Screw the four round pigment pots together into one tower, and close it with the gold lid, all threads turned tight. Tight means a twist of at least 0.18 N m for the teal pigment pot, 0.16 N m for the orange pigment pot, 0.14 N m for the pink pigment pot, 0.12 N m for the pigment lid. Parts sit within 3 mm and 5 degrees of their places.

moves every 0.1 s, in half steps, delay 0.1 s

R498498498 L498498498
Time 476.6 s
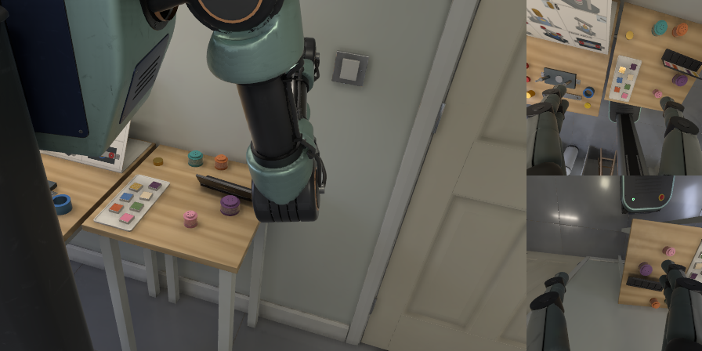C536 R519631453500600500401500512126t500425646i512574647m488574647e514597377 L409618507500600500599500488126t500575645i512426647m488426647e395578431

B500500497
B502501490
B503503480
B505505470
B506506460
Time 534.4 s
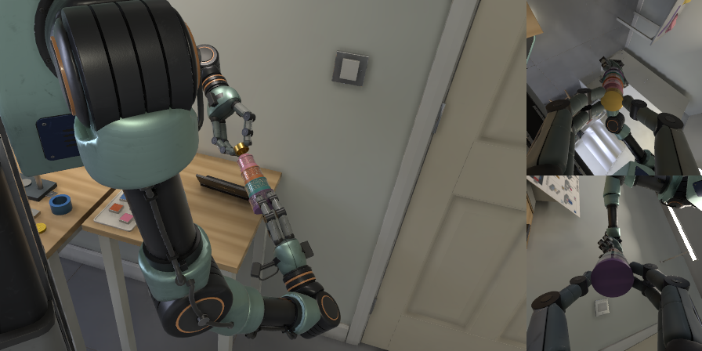C536 R510640421458456579496414450047t500464645i512528646m488528646e481615344 L495624451541545420566425492022t500519644i512480646m488480646e396608472

hold
hold
L500502490
L502504482
L502504482
L503502486
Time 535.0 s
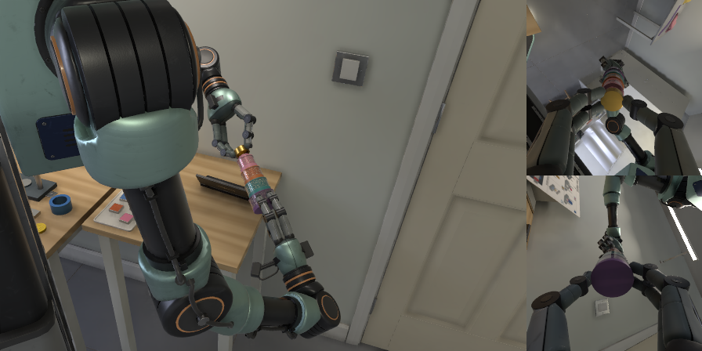C536 R510640421458456579496414450047t500464645i512528646m488528646e481615344 L495625449541544420566425492022t500519644i512480646m488480646e397609469

L503504488
R498498500500500502500 L502504490500502498500
R498498500493492513500 L502500492507508485500
R498496500485482532500 L501498494517518467500
R500496502471468557500 L499498494531532443500
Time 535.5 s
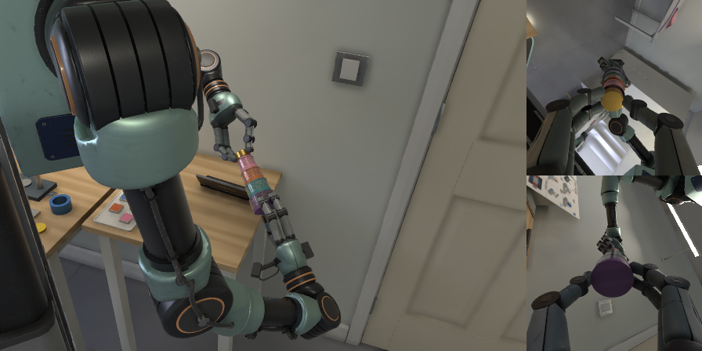C536 R510641420458456579504412453047t500464645i512528646m488528646e481615344 L496626447541545420560421486022t500519644i512480646m488480646e399610466

R500496502461458577500 L499498494540542421500
R500496502454452588500 L497498493544548409500
R499496504454450590500 L497500493546550410500
R499496504453450592500 L497500495549550408500
R499498504453450592500 L497500495547550408500
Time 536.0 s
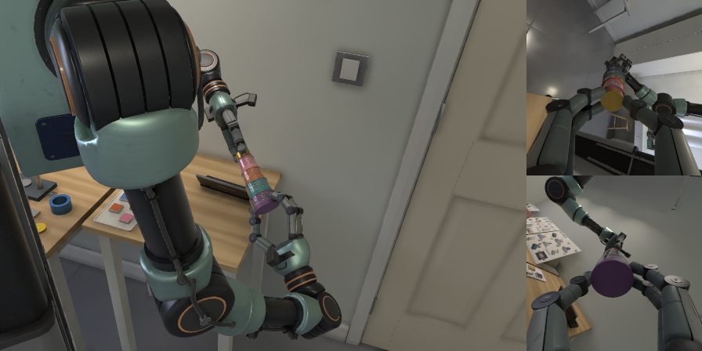C536 R511640420458456579575434502047t500464645i512528646m488528646e482615344 L496626447542545421482419444021t500519644i512480646m488480646e398610465

R497498503454450590500 L495500493546550410500
R499498504454450590500 L497500493547550408500
R499498504454452590500 L497500495547550408500
R497500503451450592500 L497502495549552408500
R497500503451450592500 L497502495549552408500
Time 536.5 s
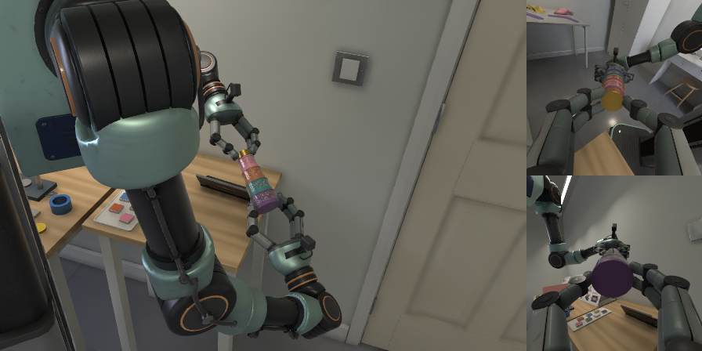C536 R511641421458456579583518553047t500464645i512528646m488528646e482615345 L496626446543544421415492449021t500519644i512480646m488480646e396610465

R497498503453450592500 L499502496549552408500
R497498503454452590500 L499502496548550410500
R497500503452452590500 L499502496546550410500
R496500501452452590500 L499502496546552410500
R494498501452452588500 L499500496548552410500
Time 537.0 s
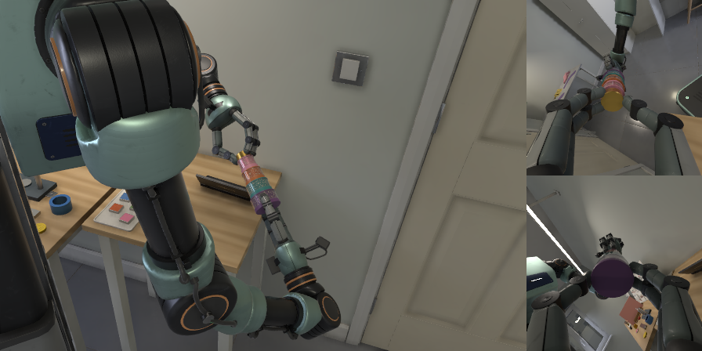C536 R511642421459456580510585552047t500464645i512528646m488528646e482615345 L496627447543543421432574503021t500519644i512480646m488480646e396610465

R494498501451450592500 L501500496549552408500
R496498501451450592500 L503500497549550408500
R496498501453450592500 L503500497549550408500
R496496501454452588500 L503498497548548412500
R496494501458456579500 L501498496542544421500
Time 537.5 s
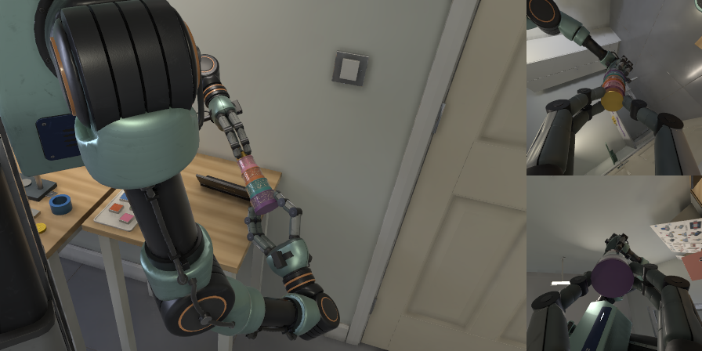C536 R510642421458456580427568500047t500464645i512528646m488528646e482615345 L496627447542543420518583553021t500519644i512480646m488480646e397610465

R496494501468464565500 L501498496534536436500
R496496501475474550500 L501498496527528451500
R496496501482480537500 L499498496521522461500
R498496502486486526500 L499500496514516472500
R498496502492490519500 L499500496508510481500
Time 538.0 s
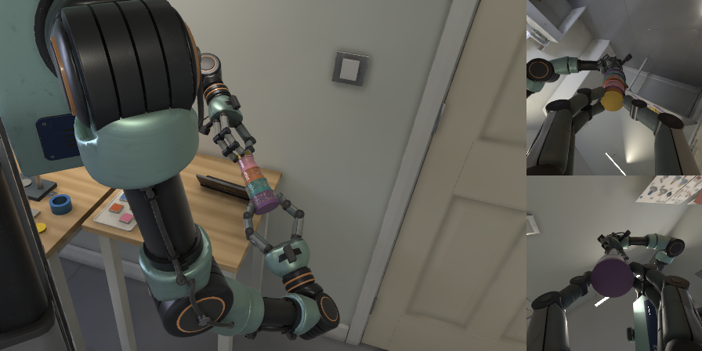C536 R510642421458457580409523465047t500464645i512528646m488528646e481615344 L496627447541543420566547559021t500519644i512480646m488480646e399611465

hold
hold
R498496502498500502500
hold
hold
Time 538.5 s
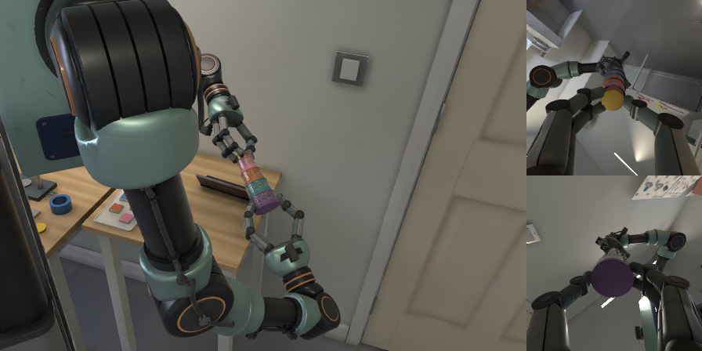C536 R510641421457457580410517461047t500464645i512528646m488528646e481615344 L496627447541543420570542558021t500519644i512480646m488482646e399611465

Lt500479491i500519493m500517493
L498498498t500493498i500507498m500506498
Lt500501500i500499500m500499500
Lt500502500i500498500m500498500
Rt500531491i500473490 L498498498t500502499i500497500m500496500
Lt500503499i500496500m500495500
L497498497502500498500t500513500i500488500m500485501
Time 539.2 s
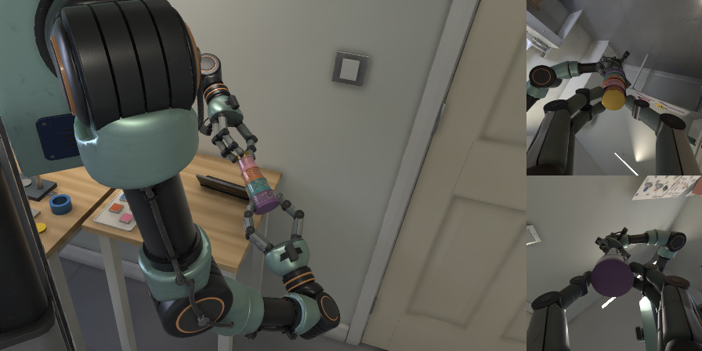C536 R509641421458457580410517461047t500464645i512528646m488528646e481615344 L496627447541543420570541558027t500523645i512478646m488480645e399611465

L497498495502498498500t500521501i500484501m500482501
L498500489502496500500t500517501
L502504480502496500500t500508500i500492500
L511510470t500501500m500496500
L516516463502500498500t500499500
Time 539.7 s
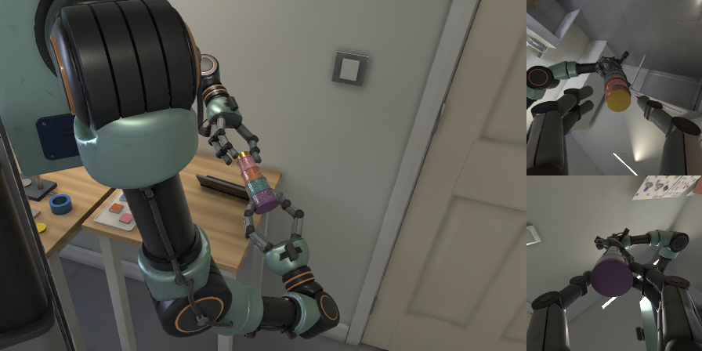C536 R509641421458457580409517461047t500464645i512527646m488528646e481615344 L497628445543544421569540560063t500542645i512462647m488462647e398611462

L519518461
L515516467
L511510476
L505506487
L501502494
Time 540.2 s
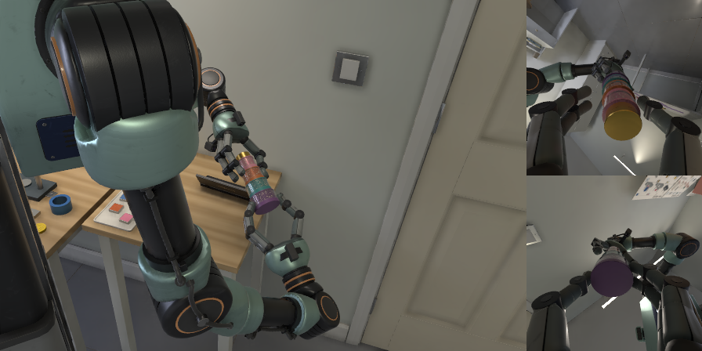C536 R510641421458457580409517461047t500464645i512527646m488528646e481615344 L501632436543544422569539560064t500541645i512460646m488460647e404615449

L498500498
hold
hold
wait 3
L496498499
hold
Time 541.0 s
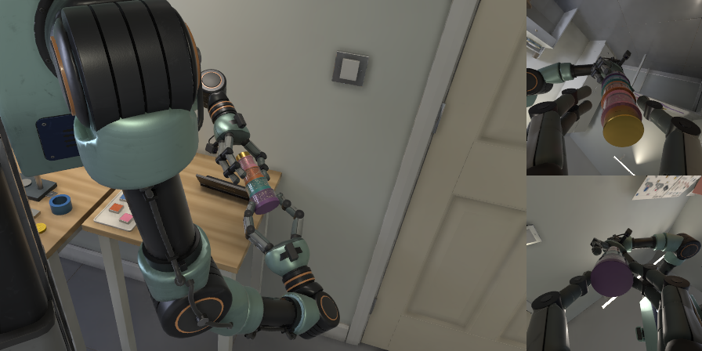C536 R509641421458457580409517461047t500464645i512527646m488528646e481615344 L501632436543544422569539560064t500541645i512460646m488460647e405615448

L498498500
hold
Lt500496500i500504500m500504500
L498500498t500488500i500512500m500512500
Lt500488500i500512500m500512500
Lt500488500i500512500m500512500
L498498500t500502500i500512500m500512500
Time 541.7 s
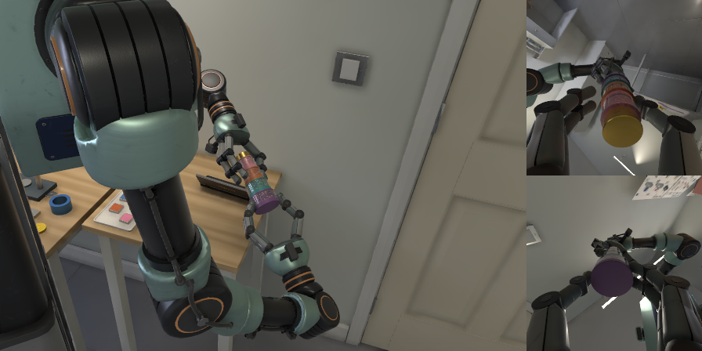C536 R509641421458457580409517461047t500464645i512527646m488528646e481615344 L501633436543544422569539560047t500533646i512469647m488469647e404615448

Lt500494498i500503499m500504499
Lt500482495i500509497m500509497
Lt500469489i500515494m500515494
Lt500469488i500519493m500519493
Rt500525494i500480494m500480494 Lt500467486i500523491m500523491
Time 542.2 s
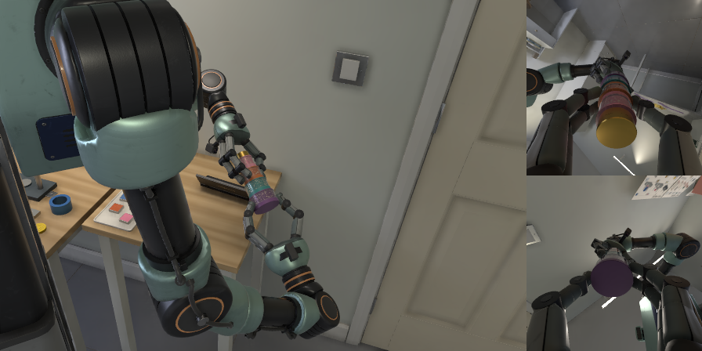C536 R509641421457457580410517461047t500464645i512528646m488528646e481615344 L501633436543544422569539561036t500529645i512476646m488477646e404615448

Rt500509499i500493499m500493499 Lt500468487i500524491
R500500498t500499500i500501500m500501500
Rt500498500i500502500m500502500
R500498498t500497500i500503500m500503500
Rt500496500i500503500m500503500 Lt500471489i500522493m500521493
R501500496t500489500i500516500m500516500 L496498501500500502500t500477493i500517495m500516495
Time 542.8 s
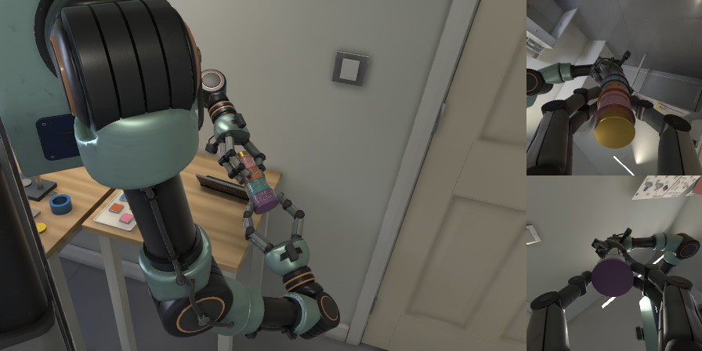C536 R510641421458457580409517461053t500461646i512531646m488531647e481615344 L501633436543544422569539561034t500528645i512476646m488477646e404615448

R508506483t500486500i500524499m500524499 L490500518503498507500
R515514467t500491500i500517500m500517500 L486508538507494514500
R522520456i500508500m500507500 L491540551518484529500
R522522454i500501500 L499574553526476542500
R521518460i500499500m500499500 L498586555530470550500
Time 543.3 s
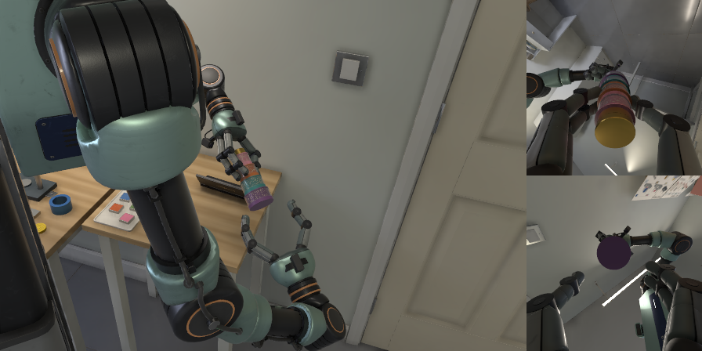C536 R513644415458457580409517461086t500448646i512551646m488551647e486615342 L499637443542554427561543567035t500528645i512475646m488477646e403614453

R515512470 L494582558532468550500t500474490i500520493m500519493
R505504485 L488572563535466548500t500471488i500522492m500521492
R499500496 L481564568535464546500t500468486i500524491m500523491
L475556570535460546500
L473546570535458544500t500469487
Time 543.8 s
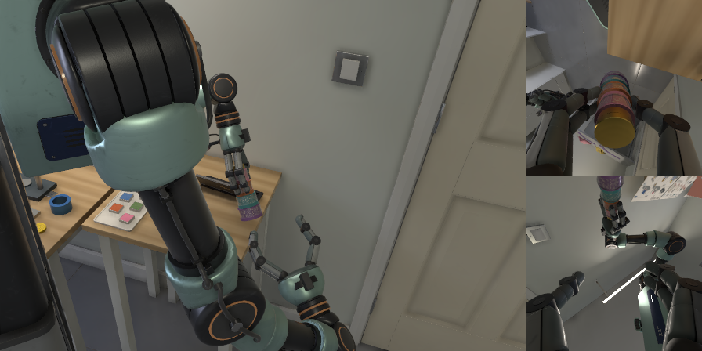C536 R516647409458457580409517461085t500448646i512551646m488551647e492614341 L497659460527587458518538591034t500528645i512475646m488477646e410615450

L469534569538458543500i500525491
L469526567539458539500
L472530553532462531500
L477536538526468524500
L486538519514478511500
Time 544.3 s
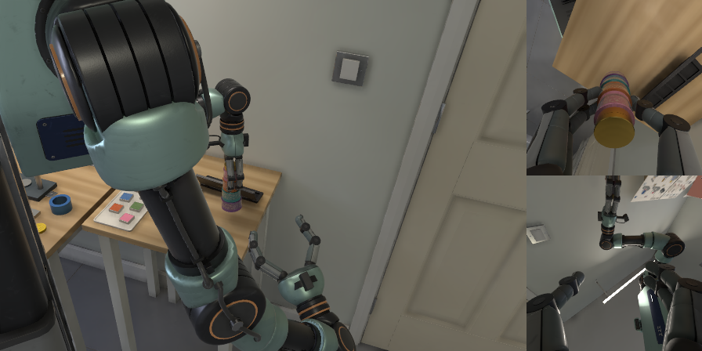C536 R516647409458457580409517461085t500448646i512551646m488551647e492614341 L489670479501600494472506596034t500527645i512475646m488477646e418616446

L492538507505486503500
L494532499502492500500t500472489i500523492m500522492
L497524497t500478492i500518494m500517494
L498518498t500478493m500516495
L500512500
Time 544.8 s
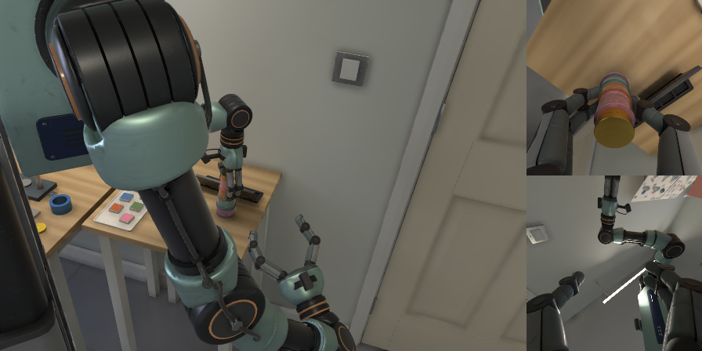C536 R516647409458457580409517461085t500448646i512551646m488551647e492614341 L487679481496600500460498592035t500528645i512475646m488477646e419616445

hold
L498504500t500475491i500520494m500519494
Lt500471488i500522492m500521492
Lt500469487i500524491m500523491
hold
hold
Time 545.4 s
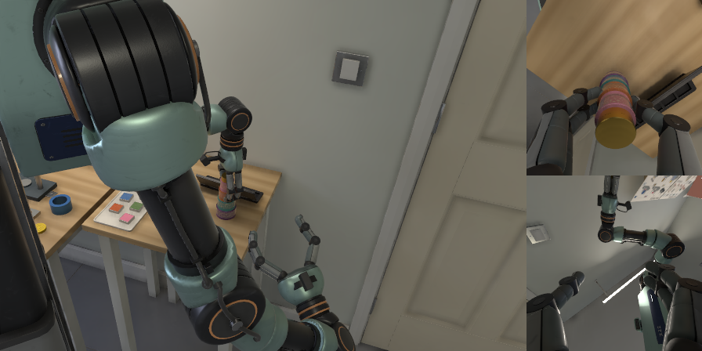C536 R516647409458457580409517461085t500448646i512551646m488551647e492613342 L487681482496600500461498592034t500528645i512475646m488477646e419616445

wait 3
Lt500483495i500513497m500512497
L498502498t500499500i500501500m500501500
Lt500501500i500499500m500499500
Lt500502500i500497500m500497500
L498500500t500503500i500496500m500496500
Lt500507500i500491500m500490500
R498498500 L498492500t500515500i500486500m500484500
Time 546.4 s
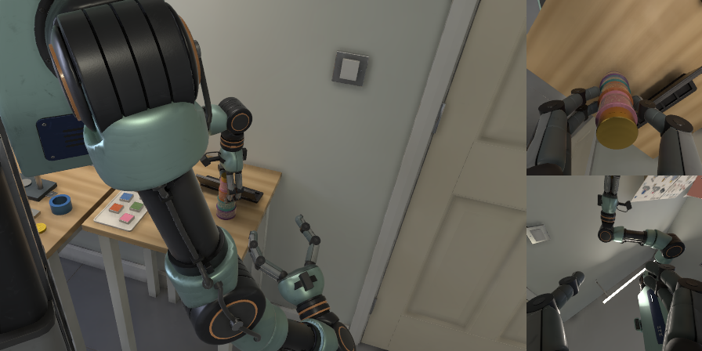C536 R516647409458457580409517461085t500448646i512551646m488551647e492614341 L487681481496600500461498592042t500532645i512472646m488473646e419616445

L498484500t500510500
L500474500
L500462500m500496500
L500434502500498500500
L494412499
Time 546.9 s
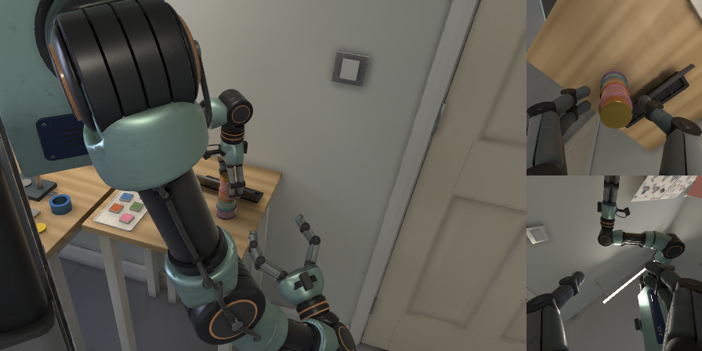C536 R516647409458457580409517461085t500448646i512551646m488551647e492614341 L487674482496600500460498592067t500543645i512459646m488459646e419616445

L479412483500500492500
L461428465498502483500
R496498499 L453446451496504479500
L458462446496502479500
L469472452498500483500
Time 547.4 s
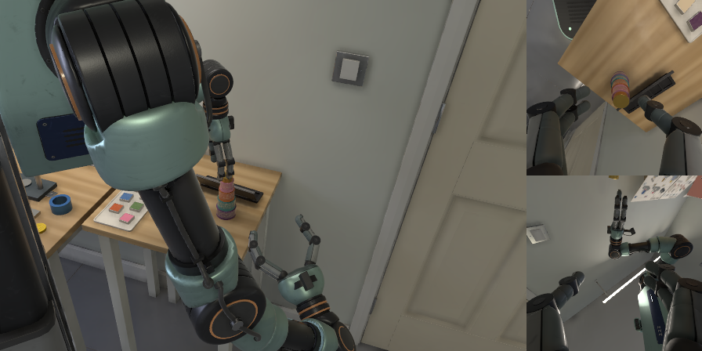C536 R516647409458457580409517461085t500448646i512551646m488551647e492614341 L480655474508600499462504592067t500543645i512459646m488458646e408616442

L482478468498500489500
L491486484497500493500
L497494495498500498500
hold
hold
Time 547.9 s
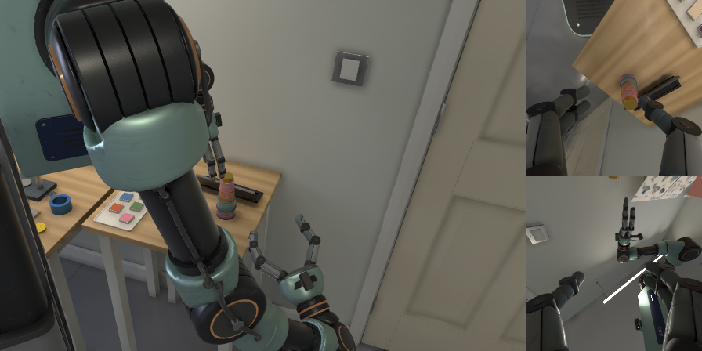C536 R516647409458457580409517461085t500448646i512551646m488551647e492613342 L477651468516599498462508592067t500543645i512459646m488458646e399614436

hold
hold
hold
hold
hold
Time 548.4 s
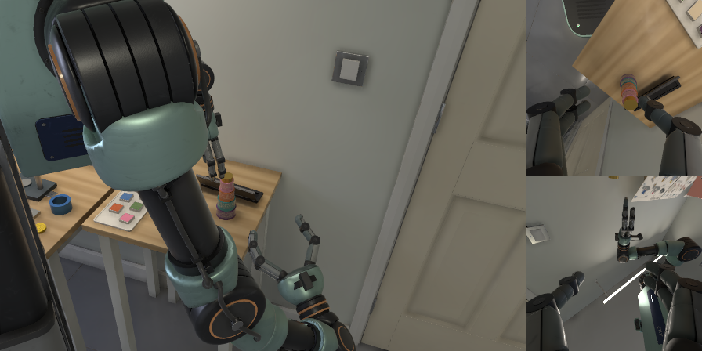C536 R516647409458457580409517461085t500448646i512551646m488551647e492613342 L477651468516599498462508592067t500543645i512459646m488458646e400614435

hold
hold
hold
hold
hold
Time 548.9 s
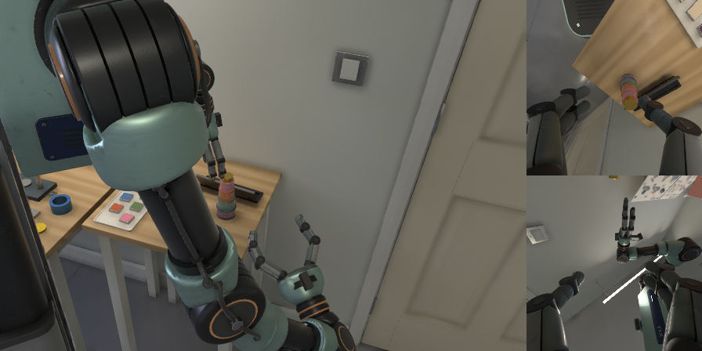C536 R516647409458457580409517461085t500448646i512551646m488551647e492613342 L477651468515599498462508592067t500543645i512459646m488458646e400614435

done
